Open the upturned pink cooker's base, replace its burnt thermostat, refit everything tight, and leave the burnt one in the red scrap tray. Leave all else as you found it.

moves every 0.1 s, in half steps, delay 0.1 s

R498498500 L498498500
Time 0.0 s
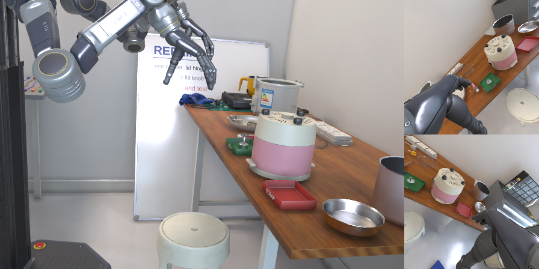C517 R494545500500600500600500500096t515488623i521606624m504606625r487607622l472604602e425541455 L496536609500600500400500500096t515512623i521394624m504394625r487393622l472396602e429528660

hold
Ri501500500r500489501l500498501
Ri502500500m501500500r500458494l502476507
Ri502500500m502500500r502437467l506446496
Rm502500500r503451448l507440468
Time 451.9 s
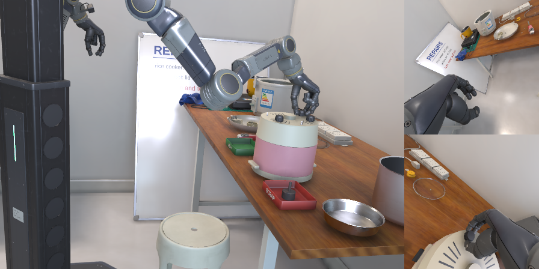C517 R591571562500600500599500513019t514530624i525563625m506564625r490541557l478541552e517548502 L393544642500600500440500420023t515472624i524434626m507434625r490460566l478461560e354561596

R498498500500610500500t503517495r500502499e531462584
R498498500498610500500
R498498500498606500500
R498498500498588500500
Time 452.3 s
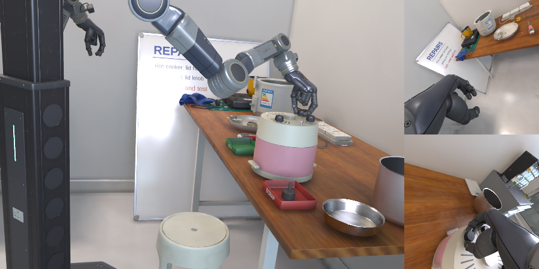C517 R591571562500600500577500436019t514529624i525562625m506563625r490543555l478542551e522541520 L393544642500600500440500420023t515472624i524434626m507434625r490460566l478461560e354561596

R498498500500564500500
R498498498500534500500t504516495i498492497m500492497
hold
hold
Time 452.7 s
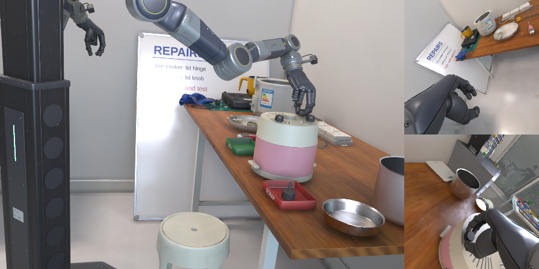C517 R591571562500600500537500407019t514529624i524562625m506563625r490543555l478542551e525532534 L393544643500600500440500420023t515472624i524434626m507434625r490460566l478461560e354561596

hold
R498498500500496500500t501508498i499496499m500496499
R498498500500490500500t499500500i501500500m500501500
R498496498502476500500t500498500i500501500m500501500
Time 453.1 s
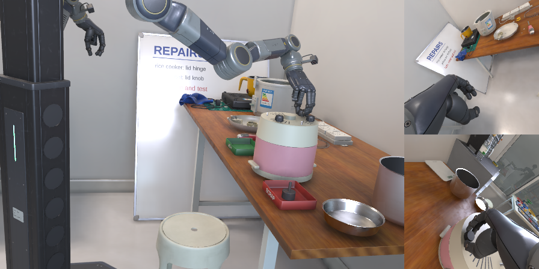C517 R591571562500600499538499408019t515529624i524563625m507564625r490543555l478542551e525532534 L393544642500600500440500420023t515472624i524434626m507434625r490460566l478461560e354561596

R498494498502456500500t500497500i500502500m500503500
R498494498500428500500t500496500i499503500m500503500e490544433
R498494498500404500500t500496500i500505500m500505500r500498502l500499502
R495496497500392500500i500504500r500499503l500499503
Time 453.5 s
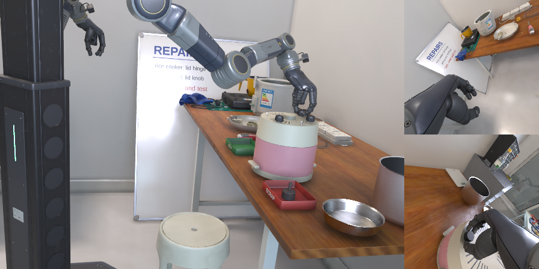C517 R591570562500600500567500425026t515526624i524566626m507567626r490543555l478542551e523539524 L393544643500600500440500420023t515472624i524434626m507434625r490460566l478461560e354561596

R495496497500390500500r500498507l501497504e474540411
R497498496500390500500i499501500r500500505l501499505
R499498496500390500500r500499503
R500498498500392500500r500500502l500500503e491500443
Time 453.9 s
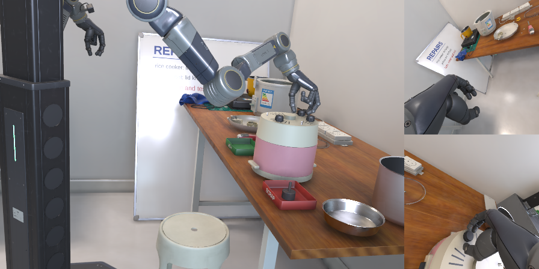C517 R591569562500600499600500498032t515523624i524570626m507571626r490541562l479539555e518548506 L393544642500600500440500420023t515472624i524434626m507434625r490460566l478461560e354561596

R500498498502394500500r500500502
R501498496502396502500r500500502l500500502
R501498496500396502500r500500502
R502498498500396502500
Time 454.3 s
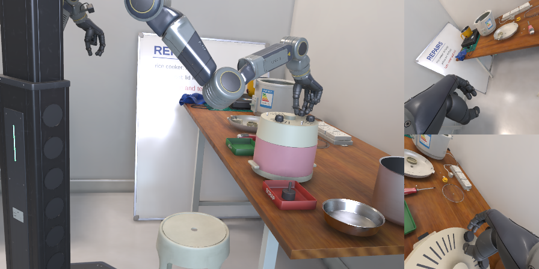C517 R591569562500600499571500571032t515523624i523571626m507571626r490541564l478539559e518546496 L393544642500600500440500420023t515472624i524434626m507434625r490460566l478461560e354561596

R500500500502396502500r500499501
R500500498502408500500
R500502498502426500500
R498500500502454500500
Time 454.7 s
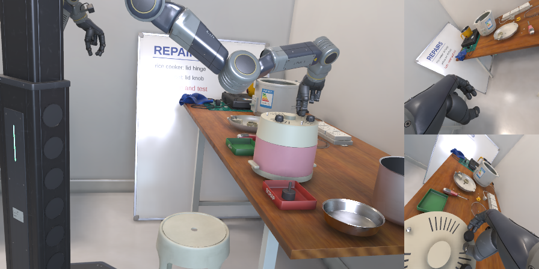C517 R591570561500600499504501600032t515523624i523571626m507571626r490540566l478539559e528534500 L393544642500600500440500420023t515472624i524434626m507434625r490460566l478461560e354561596

hold
hold
hold
R498500498
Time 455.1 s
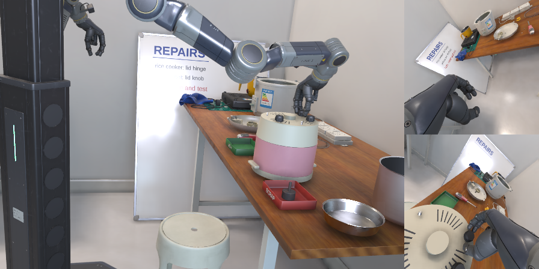C517 R591570562500600500484500599032t515523624i523571626m507571626r490540566l478539559e531529504 L393544642500600500440500420023t515472624i524434626m507434625r490460566l478461560e354561596

R498500498
R498500498
R498500498
hold
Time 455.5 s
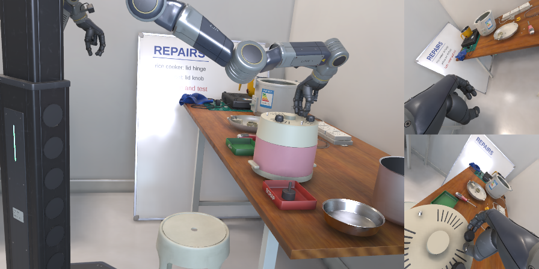C517 R591570561500600500484500599032t515523624i523571626m507571626r490540566l478539559e531529504 L393544642500600500440500420023t515472624i524434626m507434625r490460566l478461560e354561596

hold
Rt500501500i500498500m500497500
Rt500505500i500494500m500494500
hold
Rt500504500i500494500
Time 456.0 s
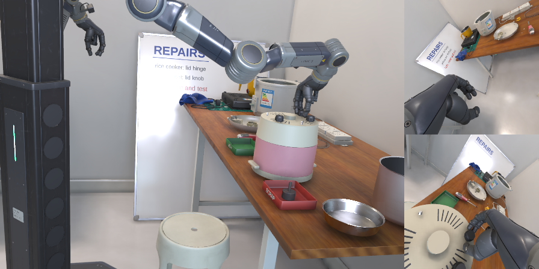C517 R591571561500600500484500599028t515525624i523568626m507568626r490540566l478539559e531529504 L393544642500600500440500420023t515472624i524434626m507434625r490460566l478461560e354561596

Rt500504500i500499499m500500499
Rt500501500i500497499m500497499
Rt501507498i499495498m499494498r500500499l501500499
Rt501513496i499491498m499490497r500500497l501500497
Rt501516495i499490497m499490496
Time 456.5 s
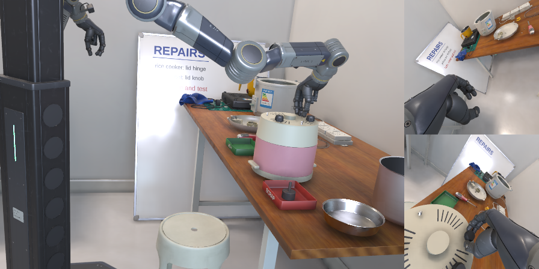C517 R591571562500600500484500599021t515530624i524565625m506566626r490540566l479539559e531529504 L393544642500600500440500420023t515472624i524434626m507434625r490460566l478461560e354561596

R497498496500516498500t501516495i499490497m500490496r500500497l501500497
R497498496500538498500t501515495r500500497e481530469
R497498496500566500500t501511497i498493499m500493498r500500497l500500498
R497498496500590500500t502512496i498492498m500491497r500500497l500500498
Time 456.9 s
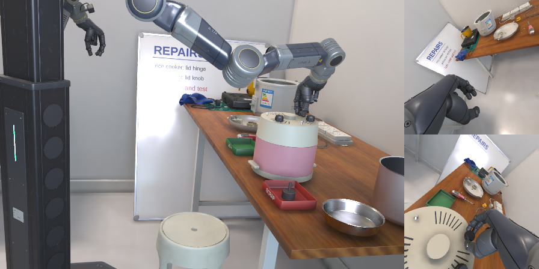C517 R591571562501600500497500600018t515531624i524564625m506565625r490540562l479539556e529533501 L393544643500600500440500420023t515472624i524434626m507434625r490460566l478461560e354561596

R497498496500602500500t502514495i498491497r500500497l500500498
R496498499500606500500t502515495i498490497m500489496l500501498
R496498499500606500500r500501498l500501498
R496498499500604500500
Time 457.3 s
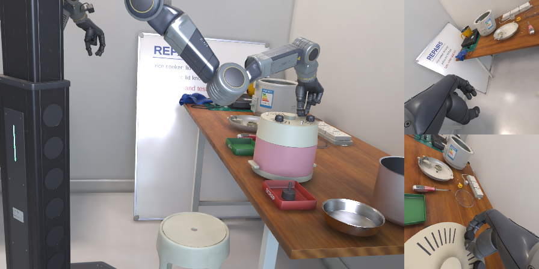C517 R591571562500600500564500577018t515531623i524564625m507565626r491540558l479540553e519545495 L393544642500600500440500420023t515472624i524434626m507434625r490460566l478461560e354561596

R496498499498606500500r499501499l500501499e500510538
R498498500498610500500
R498498500498610498500
R498498498498610498500m499490496r500502499e528472579
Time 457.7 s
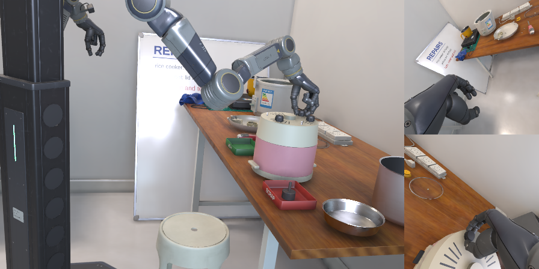C517 R591571562500600500598500518018t515531623i524564625m507565625r490541557l478541551e517548503 L393544643500600500440500420023t515472624i524434626m507434625r490460566l478461560e354561596

R498498498500610500500t501513497i499492498m499492497
R500498500500610500500t501511497i499493498m499493497l500501499
R498498500500600500500m500494498
R498498500500580500500
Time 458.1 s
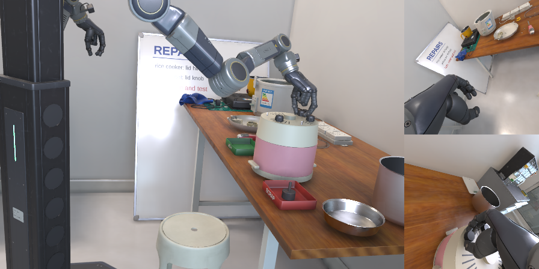C517 R591571562500600500573500432018t515530624i524563625m506564625r490542556l478542551e523540521 L393544643500600500440500420023t515472624i524434626m507434625r490460566l478461560e354561596

R498496498500554500500
R496498499500526500500
hold
hold
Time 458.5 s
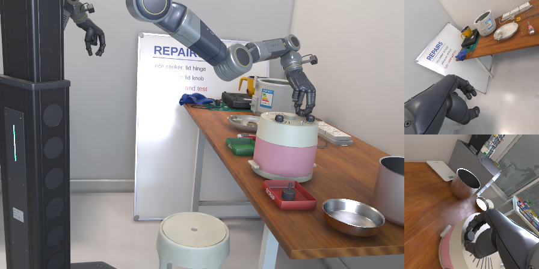C517 R591571562500600500538500408019t515530624i524563625m506564626r490543556l478542550e525532533 L393544643500600500440500420023t515472624i524434626m507434625r490460566l478461560e354561596

R498498498500496500500t501510498i499495499m500494498
R498496498500490500500t500504499i499498499m500498499
R498496498500474500500t500499500i500501500m500501500
R498494498500456500500t500498500i500502500m500502500e496526458
